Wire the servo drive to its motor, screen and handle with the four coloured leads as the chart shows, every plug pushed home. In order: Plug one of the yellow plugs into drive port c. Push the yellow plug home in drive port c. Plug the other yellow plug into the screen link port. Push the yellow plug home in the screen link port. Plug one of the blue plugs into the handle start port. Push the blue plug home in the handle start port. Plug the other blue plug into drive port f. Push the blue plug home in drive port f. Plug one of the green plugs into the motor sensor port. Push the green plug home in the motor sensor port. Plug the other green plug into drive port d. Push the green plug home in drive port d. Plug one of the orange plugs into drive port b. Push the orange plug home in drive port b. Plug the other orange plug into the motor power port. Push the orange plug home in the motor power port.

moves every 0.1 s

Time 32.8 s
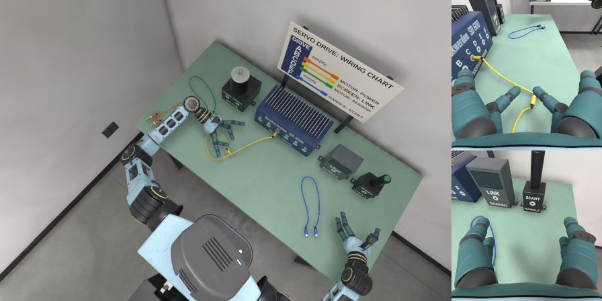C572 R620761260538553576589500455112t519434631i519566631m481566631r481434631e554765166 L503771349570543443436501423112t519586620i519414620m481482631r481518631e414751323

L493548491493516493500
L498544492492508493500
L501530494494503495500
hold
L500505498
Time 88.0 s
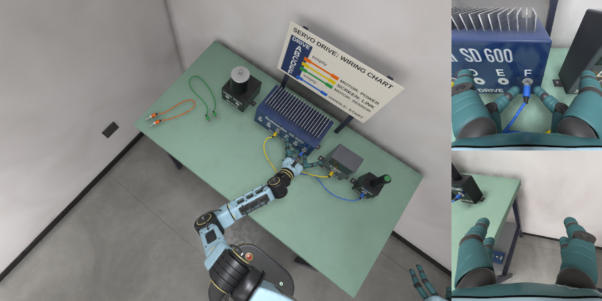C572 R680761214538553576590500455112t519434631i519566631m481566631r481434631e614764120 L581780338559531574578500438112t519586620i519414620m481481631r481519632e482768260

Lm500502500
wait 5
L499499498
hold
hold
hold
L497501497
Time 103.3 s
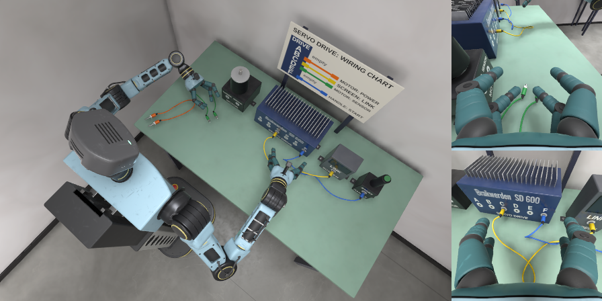C572 R560762324538553576589500455112t519434631i519566631m481566631r481434631e493764229 L482772396557544431423500436072t519544631i519456631m481482631r481518631e383753391

L522544488492515493500
L512544490491508492500
L505535493492502494500
L501522496
L499509498498499499500
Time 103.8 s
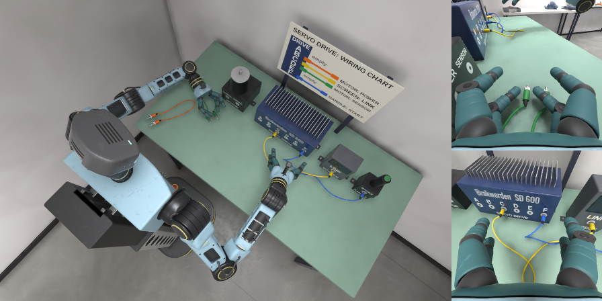C572 R560762324538553576589500455112t519434631i519566631m481566631r481434631e493764229 L486786392553531421417500444072t519544631i519456631m481482631r481518631e399754387

hold
L499500500
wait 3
L498501501
L498503502500499500500
L498505502
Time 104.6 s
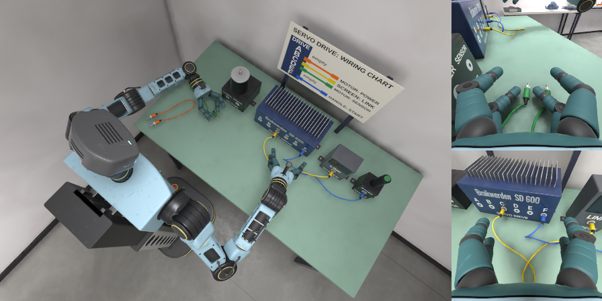C572 R560762324538553576589500455112t519434631i519566631m481566631r481434631e493764229 L486787393554531422418500443072t519544631i519456631m481482631r481518631e400753387

L498505502
L498506501500499500500
L498506501
L498505500
L498504500
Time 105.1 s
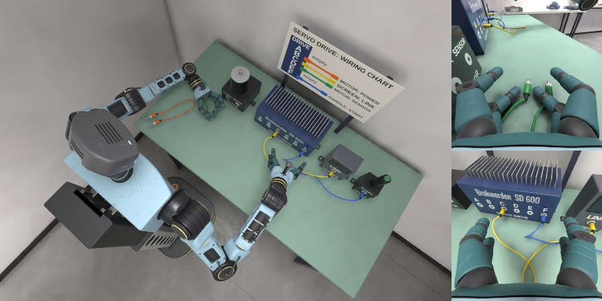C572 R560762324538553576589500455112t519434631i519566631m481566631r481434631e493764229 L486790394555531422418500442072t519544631i519456631m481482631r481518631e401753387

L499503500
L499503499
L499504499
L499504499
L499499499
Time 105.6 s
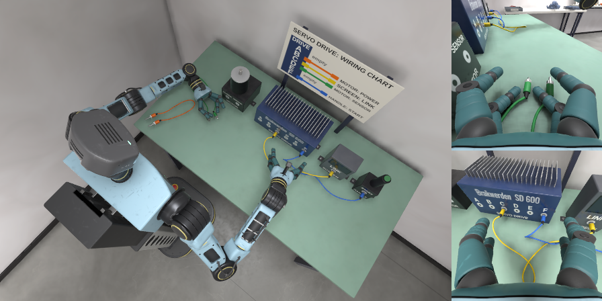C572 R559761324538553576589500455112t519434631i519566631m481566631r481434631e493764229 L486791394555531422418500442072t519544631i519456631m481482631r481518631e401753386

Lm500500501
hold
Lr500501499
Lm500499501
hold
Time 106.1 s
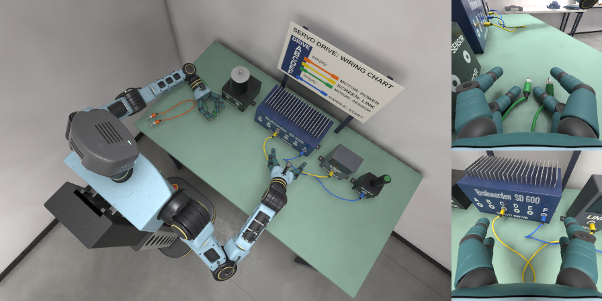C572 R560761324538553576589500455112t519434631i519566631m481566631r481434631e493764229 L486791394555531422418500442072t519544631i519456631m481482632r481518630e401753386

Lm500499500
Lm500499499r500500501
Lm500499498
Lm500500498
hold
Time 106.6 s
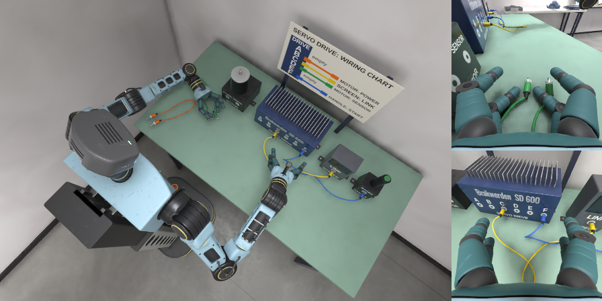C572 R560762324538553576589500455112t519434631i519566631m481566631r481434631e493764229 L486791394555531422418500442072t519544631i519456631m481481630r481519631e401753386

Lm500501500
Lm500500501
hold
L499499499m500500501
hold
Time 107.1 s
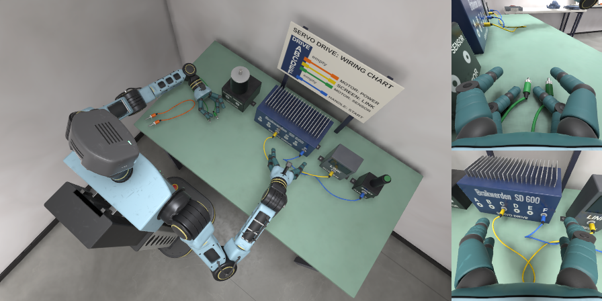C572 R560762324538553576589500455112t519434631i519566631m481566631r481434631e493764229 L486791393555531422418500442072t519544631i519456631m481481631r481519631e401753386

hold
hold
hold
Lm500506500r500494500
Lm500509500r500491500
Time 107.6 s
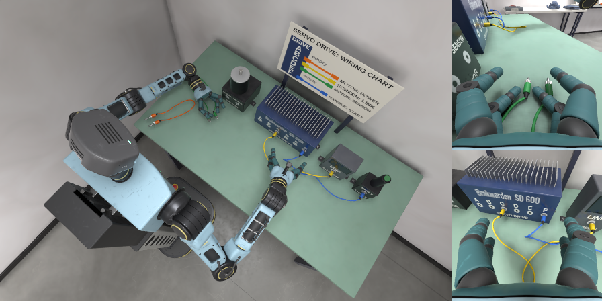C572 R560762324538553576589500455112t519434631i519566631m481566631r481434631e493764229 L486791393555531422418500442072t519544631i519456631m481484631r481516631e401754386

Lm500509500r500491500
Lm500507500r500493500
Lm500509499r500491499
Lm500511498r500488497
Lm500513496r500486495
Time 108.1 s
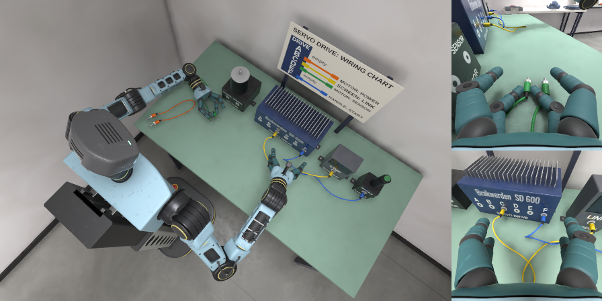C572 R559761324538553576589500455112t519434631i519566631m481566631r481434631e493764229 L486791393555531422418500442072t519544631i519456631m481488633r481513633e401753386

Lm500515494r500484493
Lm500516493r500484493
hold
hold
L498491498501500499500
L497482497
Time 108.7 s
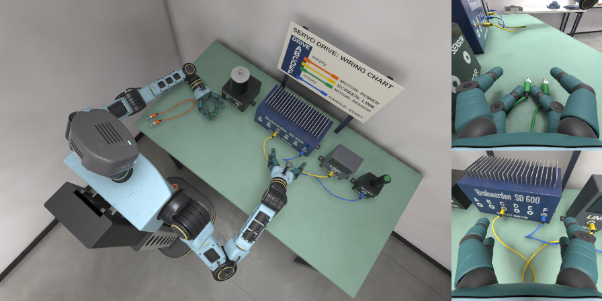C572 R560762324538553576589500455112t519434631i519566631m481566631r481434631e493764229 L486790393555531422418500442072t519544631i519456631m481489633r481512633e400754386

L494474493
L491472489
L488475486
L488480486
L491487489
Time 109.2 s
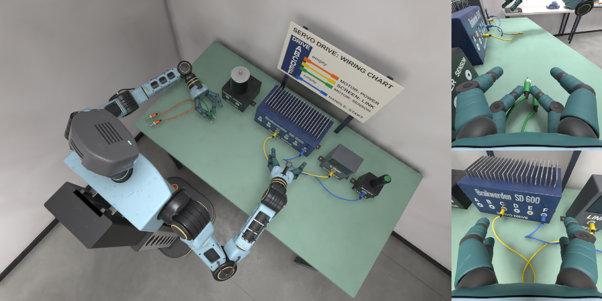C572 R559761324538553576589500455112t519434631i519566631m481566631r481434631e493764229 L483780389555532423418501442072t519544631i519456631m481489633r481512633e391757386

hold
hold
hold
hold
Lt500510500i500491500m500505497r500494497
Lt500513501i500494501m500506497r500491496
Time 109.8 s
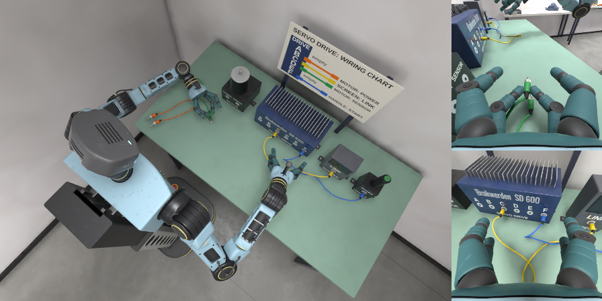C572 R560761324538553576589500455112t519434631i519566631m481566631r481434631e493764229 L482779388555531422418501442075t519546631i519454631m481488633r481512633e389758386

Lt500519498i500487499m500507496r500489495
Lt500521495i500485497m500510495r500486494
Lt500521493i500485496m500513494r500484493
Lt500517493i500487497m500516493r500484493
Lt500514494i500491498
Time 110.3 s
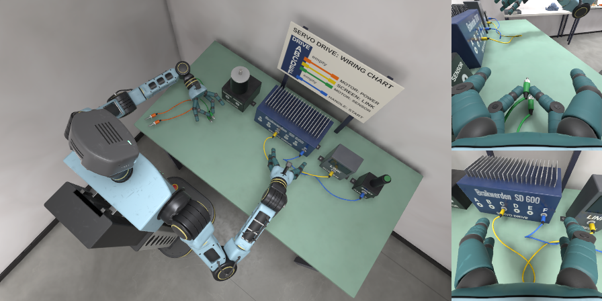C572 R560762324538553576589500455112t519434631i519566631m481566631r481434631e493764229 L482779388555531422418501442112t519576625i519436628m481488632r481511632e389758386

Lt500510495i500493498r500484493
Li500493498
hold
hold
L501494498505498504500
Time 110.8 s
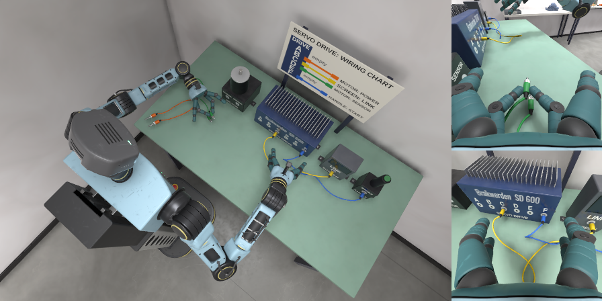C572 R560762324538553576589500455112t519434631i519566631m481566631r481434631e493764229 L482779388555531422418501442112t519586620i519426626m481488632r481511632e389758386

L504489497509495508500
L509483495510487510500
L514480494509480508500
L517479493506474506500
L519478493504471504500
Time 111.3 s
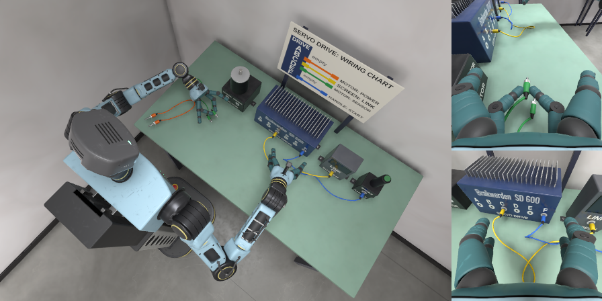C572 R560762324538553576589500455112t519434631i519566631m481566631r481434631e493764229 L486773387564547439431500428112t519586620i519426626m481488632r481511632e383758387

L519479493502470503500
L519480493502470503500
L518482493501470502500
L516485494501469501500
L514488495501469500500
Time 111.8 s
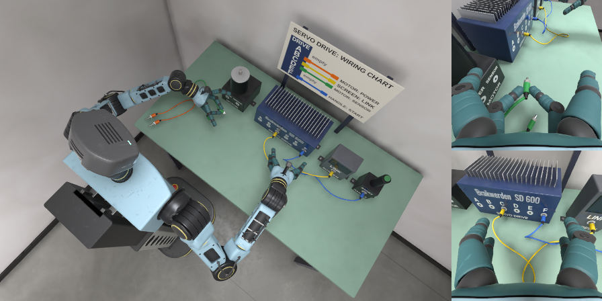C572 R560762324538553576589500455112t519434631i519566631m481566631r481434631e493764229 L495766385581552472467499405112t519586620i519426626m481488632r481511632e378759386

L512491496500469499500
L510494496500470499500
L508497497500469498500
L506500498501469498500
L504503499501469497500
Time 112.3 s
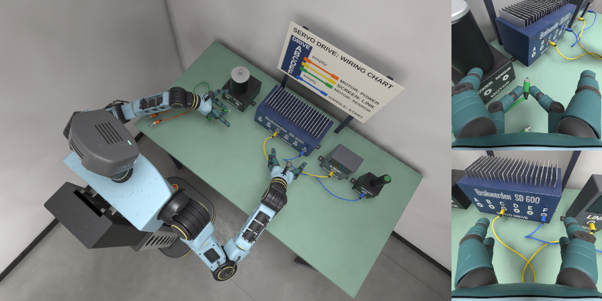C572 R560762324538553576589500455112t519434631i519566631m481566631r481434631e493764229 L499764384585551509510500401112t519586620i519426626m481488632r481511632e382766377

L502506499501469496500e517521460
L501508499502468496500e518519458
L500509499502468496500
L500510499503469496500
L500512499503469496500
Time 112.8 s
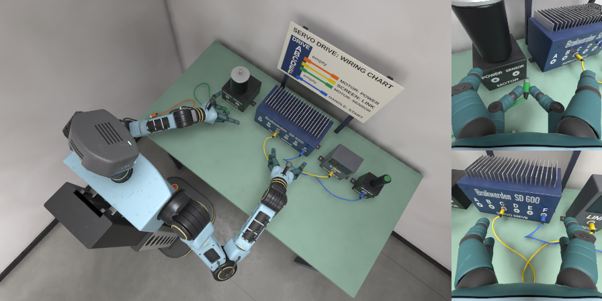C572 R560762324538553576589500455112t519434631i519566631m481566631r481434631e493764229 L500767385576546545551499414112t519586620i519426626m481488632r481511632e389774360

L502514501504470496500
L505520504506474495500e521502470
L508525509507480494500e516500482
L509528512508488494500e509499493
L509528513507494495500e505499500
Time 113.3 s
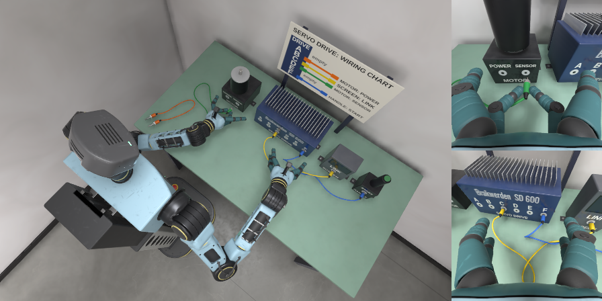C572 R560762324538553576589500455112t519434631i519566631m481566631r481434631e493764229 L503775388560536572577499436112t519586620i519426626m481488632r481511632e396775349

L506520509505498497500
hold
L500504501
hold
hold
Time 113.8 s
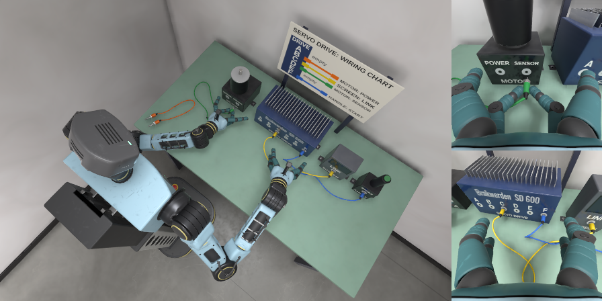C572 R560762324538553576589500455112t519434631i519566631m481566631r481434631e493764229 L505780390560531574578500437112t519586620i519426626m481488632r481511632e396775349

hold
hold
hold
L498499501
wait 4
L499500501500499500500
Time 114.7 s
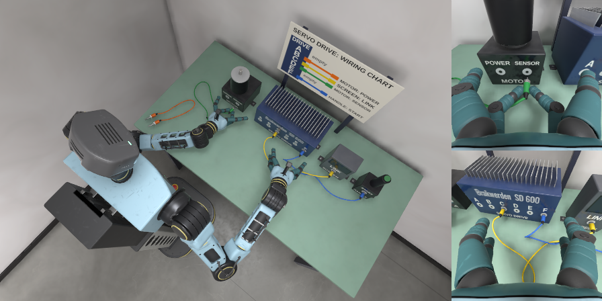C572 R560762324538553576589500455112t519434631i519566631m481566631r481434631e493764229 L505780391560531574578500437112t519586620i519426626m481488632r481511632e396775349

L501500503500498500500
L502499505500496501500
L503499505
L504499505
L503499505500499500500
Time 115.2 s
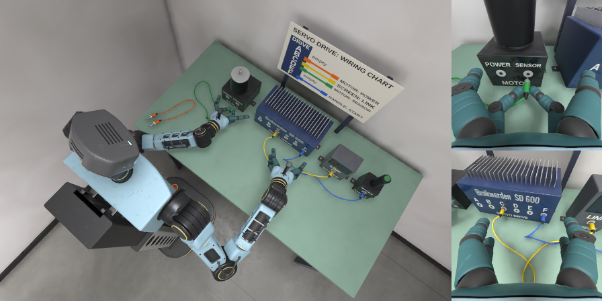C572 R560762324538553576589500455112t519434631i519566631m481566631r481434631e493764229 L506780392557532576580501440112t519586620i519426626m481488632r481511632e399774349

L503499506
L503499506
L504499506
L504500505
L503500505
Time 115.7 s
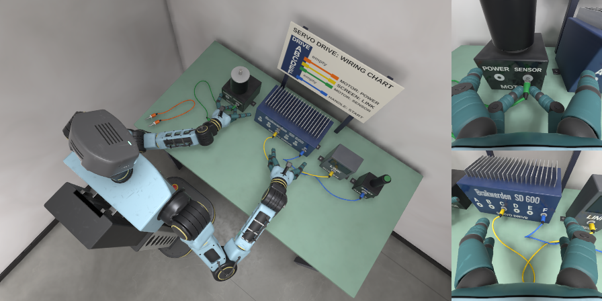C572 R560762323538553576589500455112t519434631i519566631m481566631r481434631e493764229 L508780395556532576580501441112t519586620i519426626m481488632r481511632e401773350

L503501506
hold
hold
L501500504
hold
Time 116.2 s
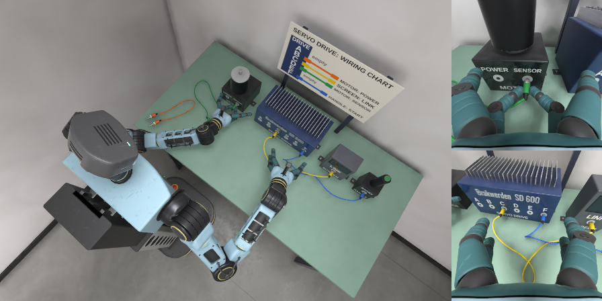C572 R559761323538553576589500455112t519434631i519566631m481566631r481434631e493764229 L508780395556532576580501440112t519586620i519426626m481488632r481511632e402773350

hold
Li500494497m500494500r500508500
Lm500491500
Li500494497m500491499r500508499
Li500495498m500494500r500507500
Li500496498m500499500r500502500
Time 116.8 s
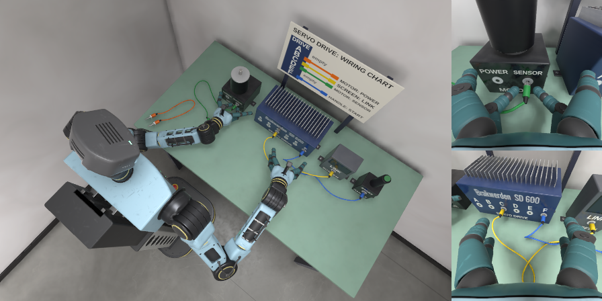C572 R560762324538553576589500455112t519434631i519566631m481566631r481434631e493764230 L509780396556532576580501441112t519586620i519419623m481479631r481519631e402773350

Li500496498m500502500
Li500496498r500499500
Lr500499500
hold
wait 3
L496500497499500499500
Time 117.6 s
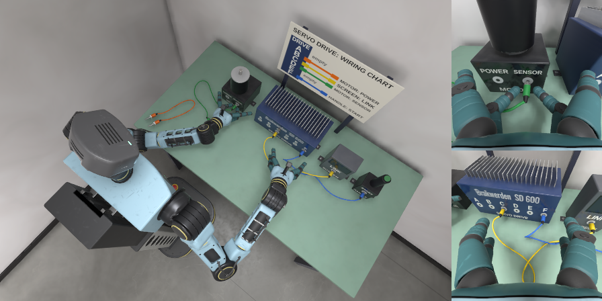C572 R560762324538553576589500455112t519434631i519566631m481566631r481434631e493764229 L509780396556532576580501441112t519586620i519414620m481481631r481519631e402773350

L493501494
L491501492
L491501492
L493501494
hold
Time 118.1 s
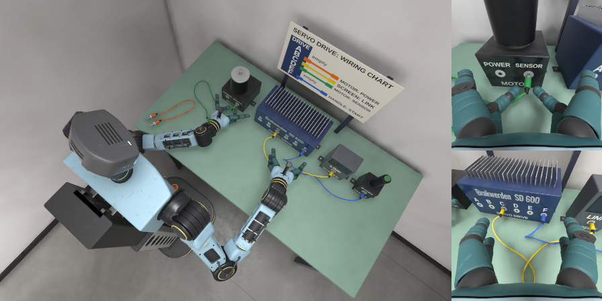C572 R560762324538553576589500455112t519434631i519566631m481566631r481434631e493764229 L506781393557532576580499440112t519586620i519414620m481481631r481519631e399774349

hold
hold
hold
Lm500508500r500492500
Lm500512498r500488498
Lm500512498r500488498
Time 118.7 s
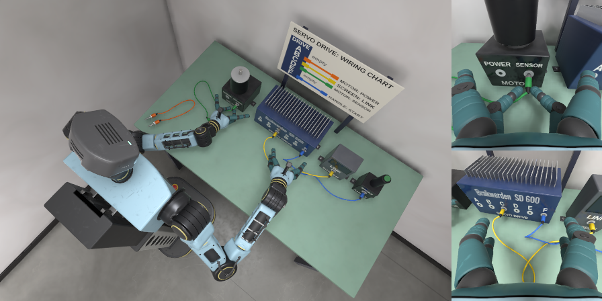C572 R560762324538553576589500455112t519434631i519566631m481566631r481434631e493764229 L506781393557532576580500441112t519586620i519414620m481488631r481513631e399774349

Lm500509498r500488497
Lm500507498r500486495
hold
hold
hold
hold
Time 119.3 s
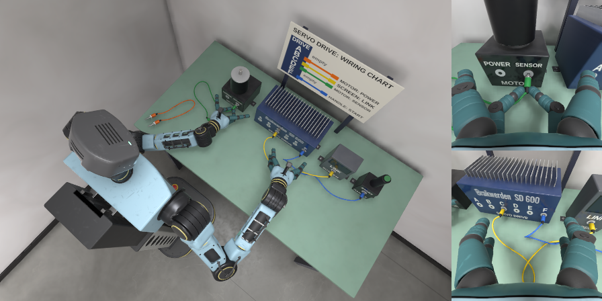C572 R560762324538553576589500455112t519434631i519566631m481566631r481434631e493764229 L506781393557532576580499440112t519586620i519414620m481489631r481510631e399774349

L500499501
L501498502
L503497503
L504497505501500500500m500512495
L504498507m500514494
L504499508r500490496
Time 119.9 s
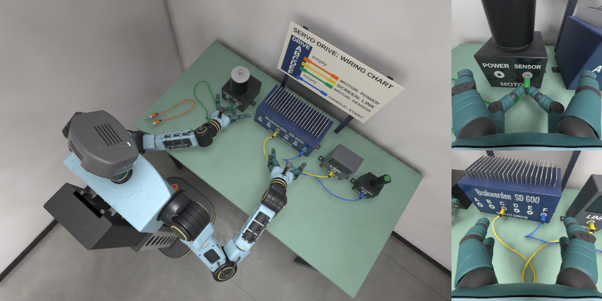C572 R559761323538553576589500455112t519434631i519566631m481566631r481434631e493764229 L507780393557532576580500440112t519586620i519414620m481489631r481509630e400774349

L505500510
L506500511
L506501511m500513495
hold
hold
